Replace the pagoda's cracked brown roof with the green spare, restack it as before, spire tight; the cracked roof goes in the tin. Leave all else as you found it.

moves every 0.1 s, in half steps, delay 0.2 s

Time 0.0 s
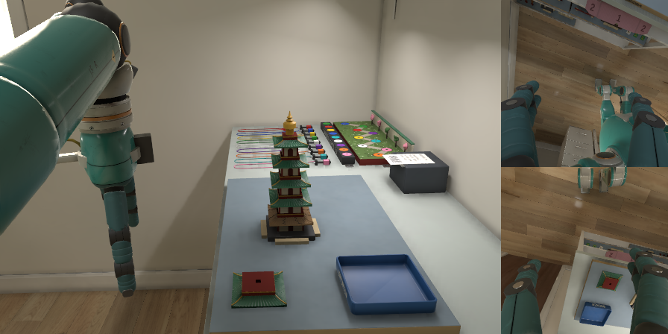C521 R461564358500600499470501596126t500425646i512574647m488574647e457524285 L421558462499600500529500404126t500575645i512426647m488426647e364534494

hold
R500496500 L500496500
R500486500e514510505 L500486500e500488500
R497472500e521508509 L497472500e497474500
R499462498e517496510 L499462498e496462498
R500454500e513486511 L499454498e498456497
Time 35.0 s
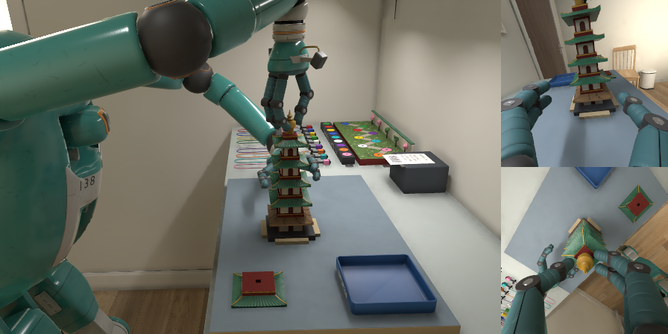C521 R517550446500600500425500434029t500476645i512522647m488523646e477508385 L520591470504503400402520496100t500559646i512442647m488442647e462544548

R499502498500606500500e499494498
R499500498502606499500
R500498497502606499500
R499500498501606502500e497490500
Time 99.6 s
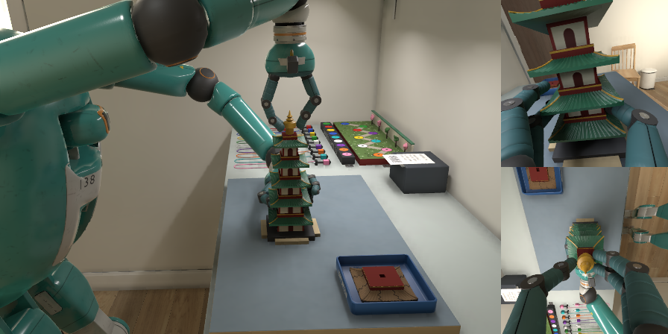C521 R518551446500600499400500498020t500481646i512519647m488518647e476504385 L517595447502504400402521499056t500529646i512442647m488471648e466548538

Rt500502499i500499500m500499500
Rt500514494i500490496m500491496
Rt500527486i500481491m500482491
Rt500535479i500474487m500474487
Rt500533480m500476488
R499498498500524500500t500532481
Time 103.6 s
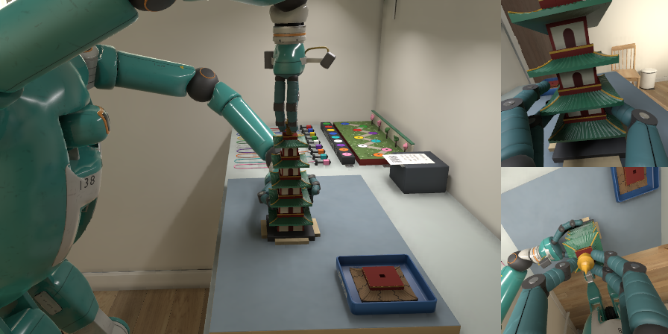C521 R517551446500600499474499403017t500482645i512518647m488515646e470488389 L517594447502504400402521499056t500529646i512442647m488471648e466548538

Rt500495500m500505500
hold
hold
hold
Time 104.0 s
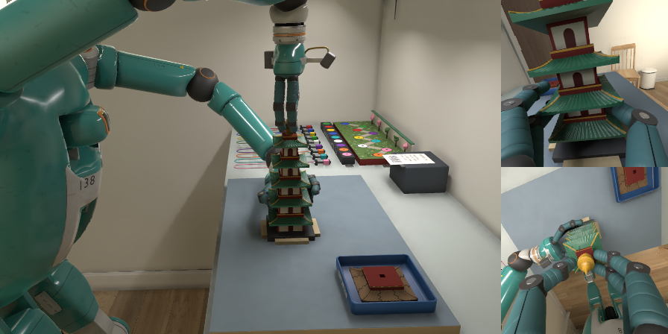C521 R517551446500600500474500403026t500479645i512522647m488520646e470488388 L517595447502504400402521499056t500529646i512442647m488471648e466548538

hold
hold
R500500500500476500500
R497500500500432500500
R497500500500400500500e503508490
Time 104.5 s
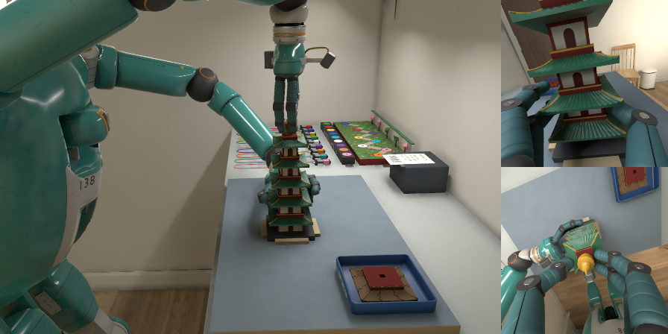C521 R517551446500600500476500403029t500476645i512522647m488523646e470488388 L517595447502504400402521499056t500529646i512442647m488471648e466548538

R499500498500390500500
R498500501500390500500
R497502500500390500500
R499500498499390498500e506514491
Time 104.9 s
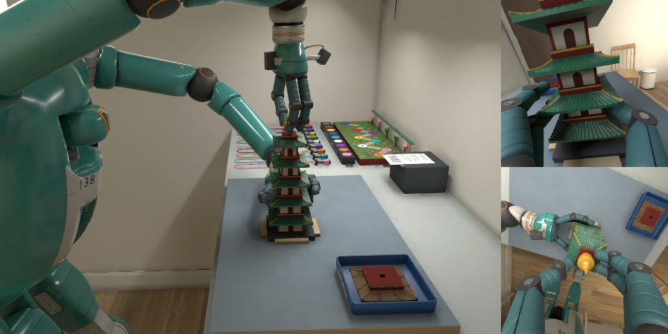C521 R517551446500600500555500416029t500476645i512522647m488523646e471491386 L517595447502504400402521499056t500529646i512442647m488471648e466548538

R499500498499390498500
R499500498500390500500e505512494
R500500497500390500500
R502500499500388500500
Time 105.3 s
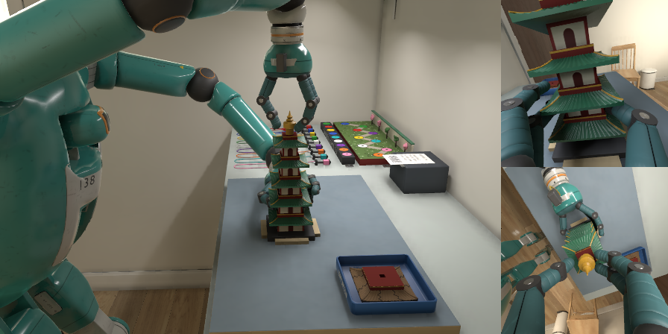C521 R517551446500600500599500483029t500476645i512522647m488523646e473494384 L517595447502504400402521499056t500529646i512442647m488471648e466548538

R502500499498388501500e503510500
R502500499498390501500
R502498499499390498500
R502502499500390500500
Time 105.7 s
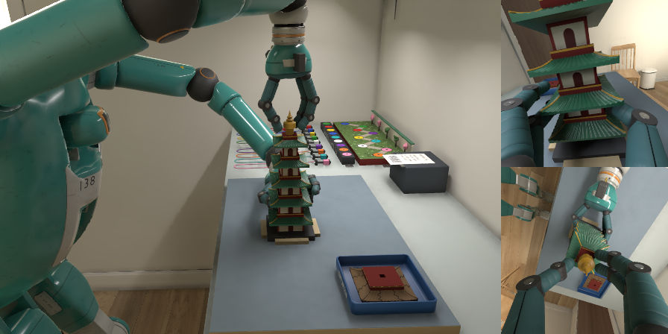C521 R517551445499600500585500553029t500476645i512522647m488523646e474497384 L517594447502504400402521499056t500529646i512442647m488471648e466548538

R502500499500390500500e504512499
R502500499500390500500
R500500500499390498500
R501502502499390498500e502508503
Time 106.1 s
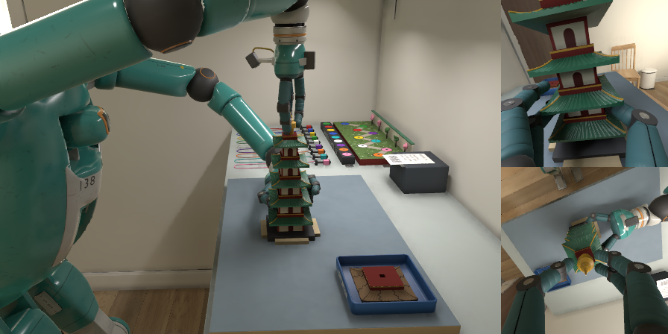C521 R517551445499600500519500598029t500476645i512522647m488523646e475500384 L517595447502504400402520499056t500529646i512442647m488471648e466548538

R501500502499388498500
R501500502498388501500
R501502502498390501500e504510505
R501500502500390500500
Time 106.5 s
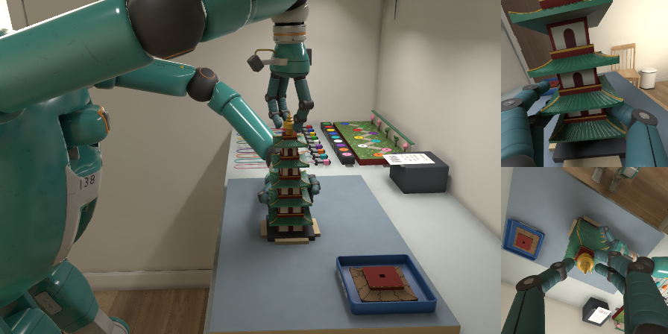C521 R517551445500600500433500574029t500476645i512522647m488523646e476503384 L517595447502504400402521499056t500529646i512442647m488471648e466548538

R501498502499390498500
R501500502499414498500
R501500502500458500500
R500500500500488500500
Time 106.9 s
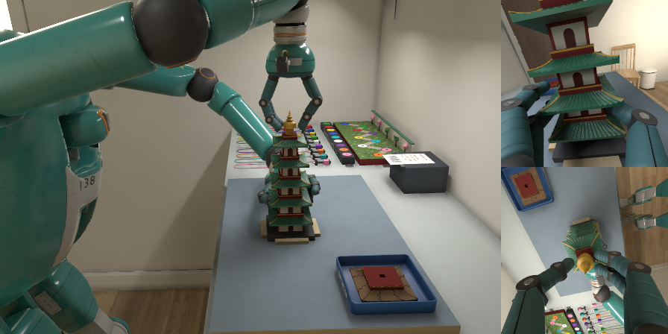C521 R518551446500600500400500508029t500476645i512522647m488523646e476505384 L517594447502504400402521499056t500529646i512442647m488471648e466548538

hold
hold
Rt500505500i500495500m500496500
hold
Rt500505500i500495500m500496500
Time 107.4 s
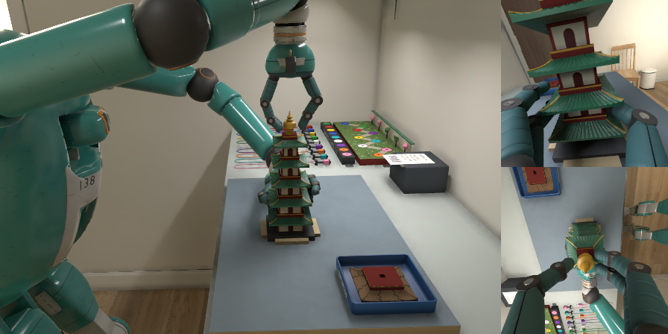C521 R518551446500600500400500503029t500476645i512522647m488523646e476505384 L517594447502504400402521499056t500529646i512442647m488471648e466548538

Rt500505500i500495500m500496500
Rt500505500i500494500m500496500
Rt500499500i500499500m500496500
Rm500496500
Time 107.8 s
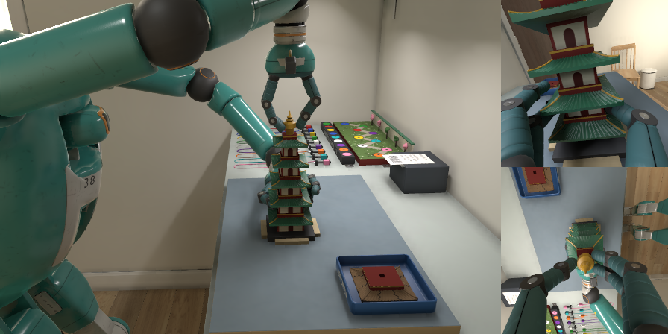C521 R518551446500600500400500503019t500482646i512518647m488518646e476505384 L517594447502504400402521499056t500529646i512442647m488471648e466548538

Rt500508497i500493497m500496498
Rt500522491i500483493m500488495
Rt500528487i500479491m500483493
R500500500500524500500e497490500
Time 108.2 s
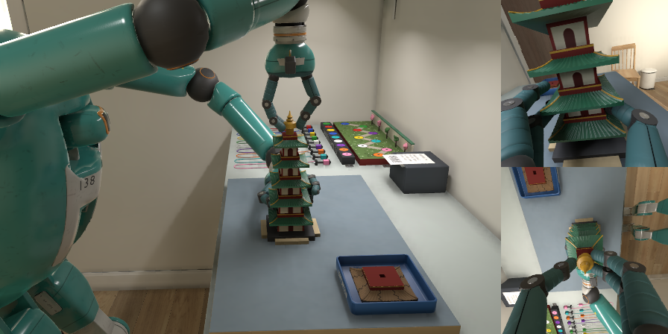C521 R518551446500600500400500503016t500483645i512517647m488515646e476505384 L517595447502504400402521499056t500529646i512442647m488471648e466548538

R499500498500568500500t500524488i500479491m500484493
R499500498501598502500
R499500498501608502500e496490498
R499500498500608500500
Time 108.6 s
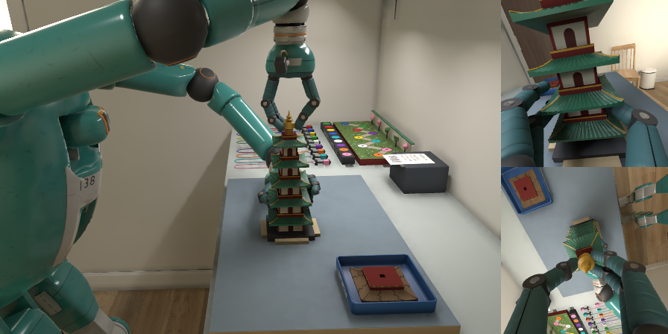C521 R518551445500600500410500544015t500484645i512517647m488515646e476504384 L517594447502504400402521499056t500530646i512442647m488471648e466548538

R499500498500608500500t500525487i500477490m500483492
R499500498502610499500t500524488i500478491m500483493e498490497
R497500500502610499500t500526486i500476490m500482492
R496500501500608500500t500529483i500474488m500479490
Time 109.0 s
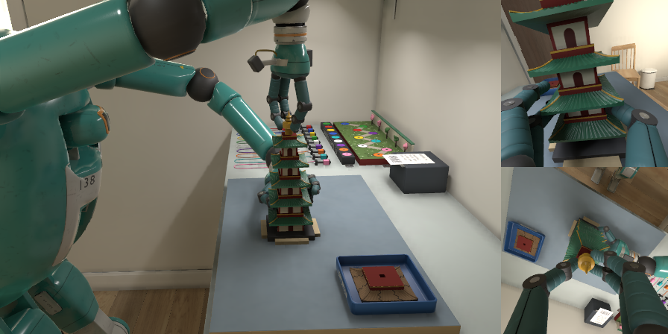C521 R518551445500600500470500595014t500484645i512517647m488515646e475502384 L517594447502504400402521499056t500529646i512442647m488471648e466548538

R498500501501608502500t500532481i500471486m500477489e496486501
R498500501501610502500
R498500501500610500500
R497500502500608500500e496488501
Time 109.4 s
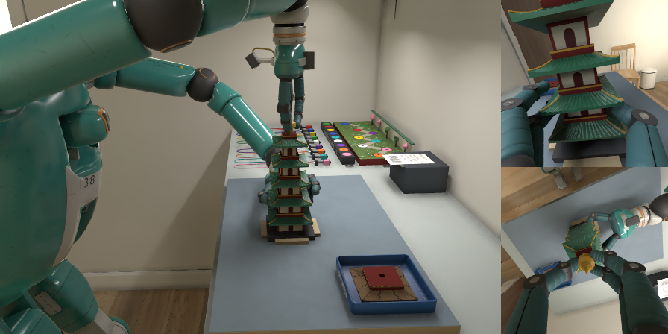C521 R517551445499600500549500587014t500485645i512516647m488514646e474499384 L517594447502504400402521499056t500529646i512442647m488471648e466548538

R497500502502608499500
R500500503502610499500e493482500
R500500503501610502500
R500500503501608502500
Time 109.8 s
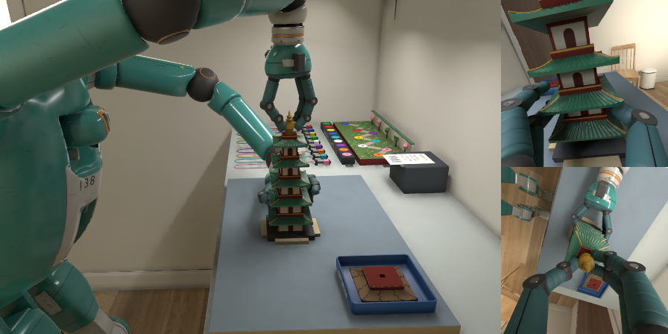C521 R517551445500600501597500525014t500485645i512517647m488515646e473496384 L517594447502504400402521499056t500529646i512442647m488471648e466548538

R501500502500608500500t500526486i500475489m500481492e495486506
R501500502500610500500t500522489i500478491m500484493
R501500502500610500500e493484508
R503500500500608500500
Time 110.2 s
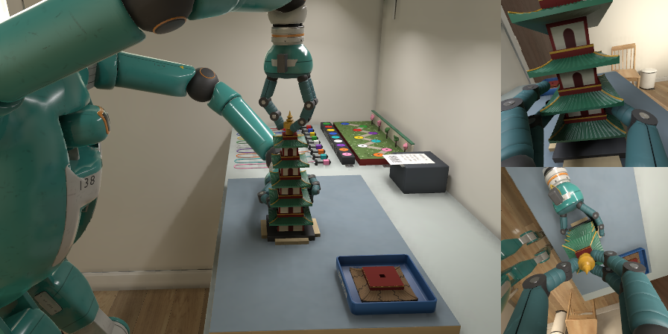C521 R517551446500600500585500447014t500485645i512517647m488515646e472493385 L517594447502504400402521499056t500529646i512442647m488471648e466548538

R501500502500608500500e491482509
R501500502500610500500
R503500500502610499500
R503500500502584499500e491484504
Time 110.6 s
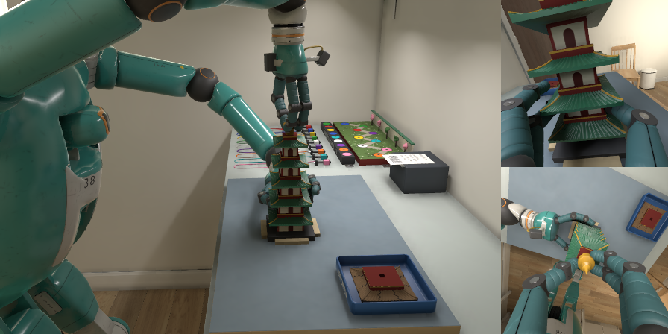C521 R517551446500600499520499402014t500484645i512517647m488515646e471490387 L517595447502504400402520499056t500529646i512442647m488471648e466548538

R502500499500542500500
hold
Rt500524488m500483493
Rt500527485i500475488m500480491
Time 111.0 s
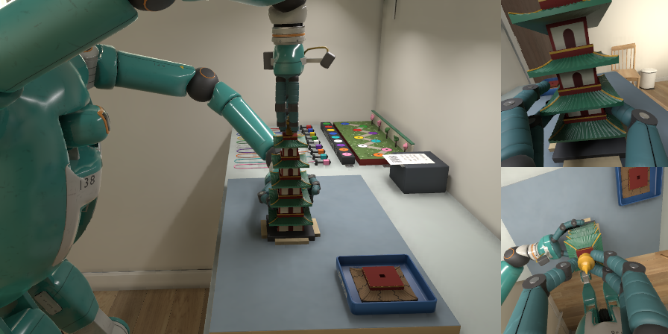C521 R517551446501600499481500402014t500484645i512517647m488515646e470488388 L517595447502504400402521499056t500529646i512442647m488471648e466548538

Rt500515494i500487495m500490496 Lt500499500m500502499
Rt500499500i500499500m500499500 Lt500501500m500501500
Rt500498500i500501500m500502500 Lt500502500i500498500m500499500
Rt500497500i500503500m500503500 Lt500502500i500497500m500498500
Rt500497500i500504500m500504500 Lt500503500i500495500m500497500
Rt500493500i500508500m500508500 Lt500512500i500492500m500489499
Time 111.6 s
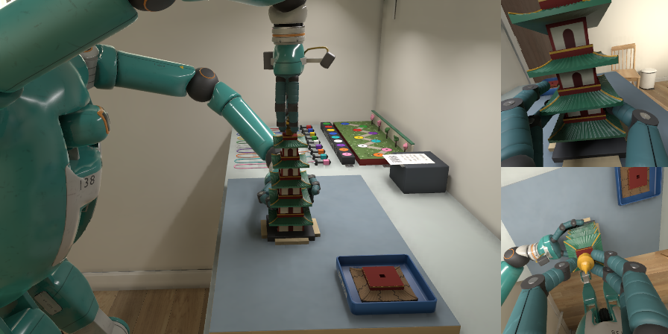C521 R517551446501600499481500402019t500482645i512518647m488516646e470488388 L517594447502504400402520499059t500531646i512441647m488469648e466548538

Rt500484500i500515500m500518500 Lt500522500i500487500m500477499
Rt500477500i500522500m500524501 Lt500525500m500475499
Lm500482499
hold
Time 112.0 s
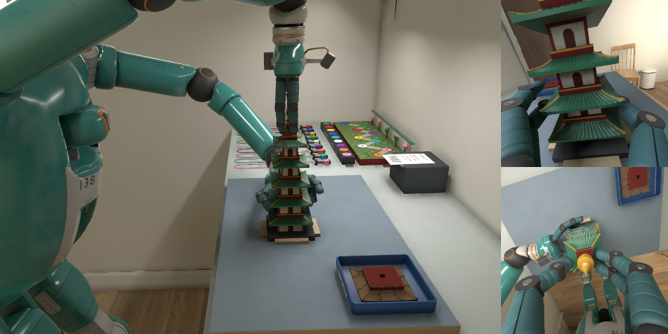C521 R517551446501600499481500402047t500468646i512531647m488531646e470488388 L517595447502504400402521499093t500550646i512428647m488450648e466548538

Rm500504500
Li500501500
Li500503500
Li500505500
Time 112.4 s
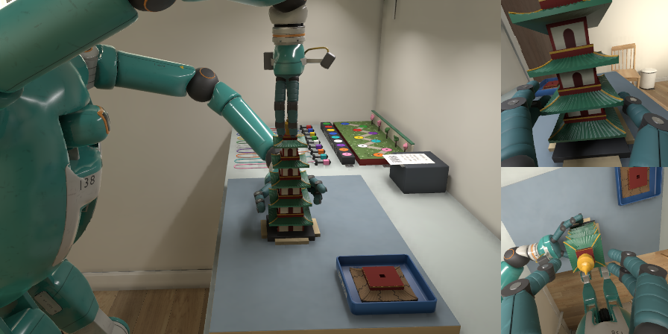C521 R517551446501600499481500402069t500457645i512542647m488542647e470488388 L517594447502504400402521499107t500559646i512426647m488442647e466548538

Li500506500
Li500506500
R500494500 Li500506500
R500482500 Li500506499
R500466500 L500500507i500507499
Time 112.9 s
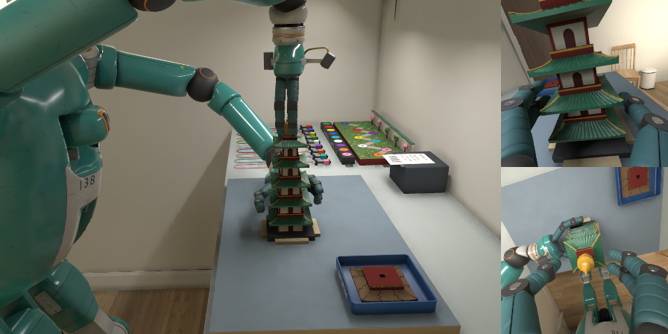C521 R517551446501600499481500402069t500456645i512543647m488542647e470488388 L517595447502504400402521499104t500560646i512435647m488442647e466548538

R500448500 L500500517
R493446483 L500500534
R482462451 L499500550
R473480423 L499500560
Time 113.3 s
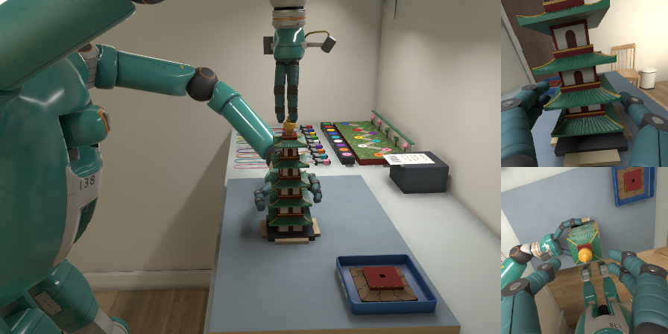C521 R517542446501600500481500402069t500456645i512543647m488542647e469486389 L517594449502504400402521499100t500559646i512442647m488442647e466548539

R470492408e473478408 L502498563
R470498411501500502500 L503480565e490476530
R470500418 L502454563
R476498436 L501428559
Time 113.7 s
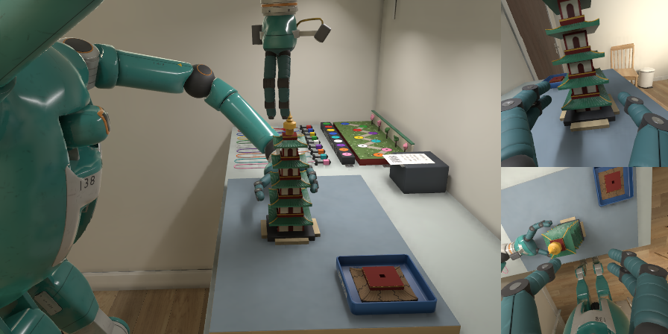C521 R512539429501600500481500402069t500456645i512543647m488542647e464480374 L517594463502504400402520499100t500559646i512442646m488442647e463547545

R484502457 L499420553
R493502478 L501416549
R499500491 L500422544
L499438536
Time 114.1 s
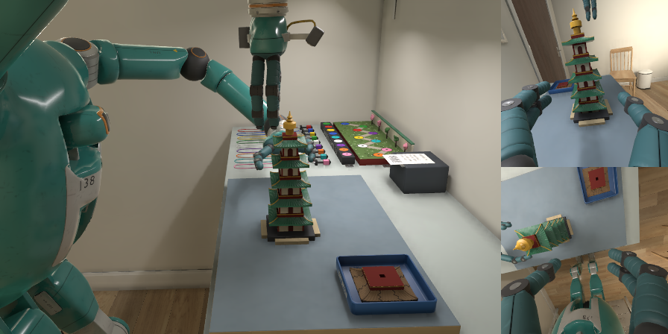C521 R507538416501600500481500402069t500456645i512543647m488542647e459480359 L517576476502504400402521499100t500559646i512442646m488442647e458533556

L499458523
R500500500 L501478512
L501492504
L501498502
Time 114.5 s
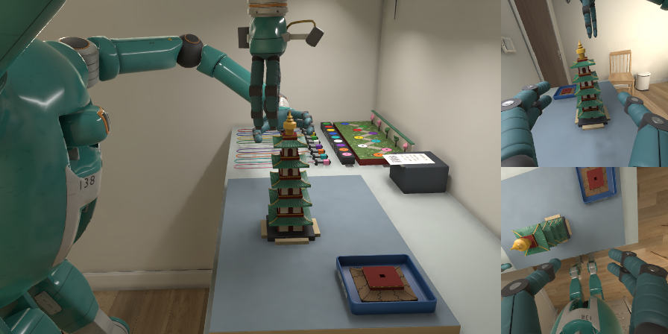C521 R507539416500600500481500402069t500456645i512543647m488542647e459480359 L517567482502504400402521499100t500559646i512442646m488442647e455527560

hold
hold
hold
hold
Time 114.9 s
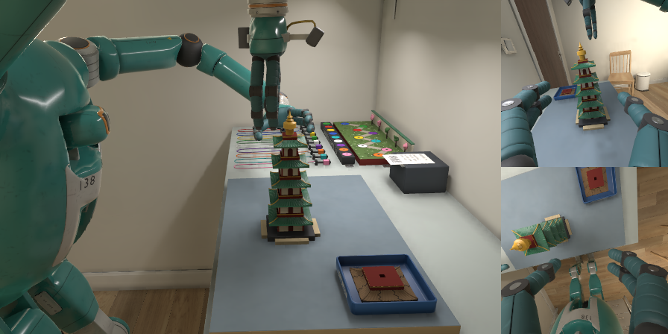C521 R507539416500600500481500402069t500456645i512543647m488542647e459480359 L517566482502504400402521499100t500559646i512442646m488442647e455527560

hold
hold
hold
hold
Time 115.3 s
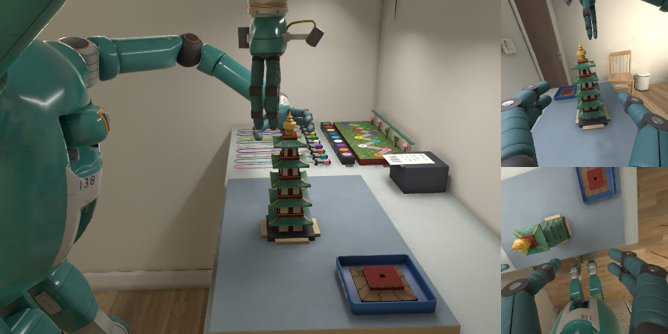C521 R507539416500600500481500402069t500456645i512543647m488542647e459480359 L517566482502504400402521499100t500559646i512442646m488442647e455527560

done
